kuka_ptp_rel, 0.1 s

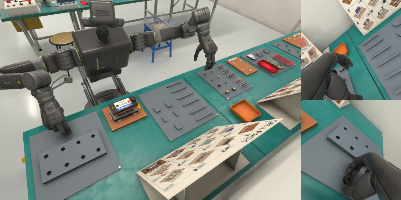R joints 134 85 -92 134 78 -79 49, 463 -321 16, 0 0 -100, 100 0 0, 29, tips 15 25 124, 24 69 125, 6 70 125, -10 40 66, -21 39 59. L joints 136 77 -74 107 89 -95 31, 503 388 148, 0 0 -100, -100 -1 0, 74, tips 15 -2 124, 24 -91 126, 7 -91 125, -10 -40 66, -21 -39 59. Torso joints 73. Base. Camera 960 -217 639, -55 37 -75, 50 86 5

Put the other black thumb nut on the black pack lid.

R: GRIP(21.9)
R: SET_thumb({thumb_x 0.0, thumb_y 1.4, thumb_z 0.0})
R: SET_index({index_x 0.0, index_y -1.9, index_z 0.0})
R: SET_middle({middle_x 0.0, middle_y -1.5, middle_z 0.0})
L: GRIP(73.5)
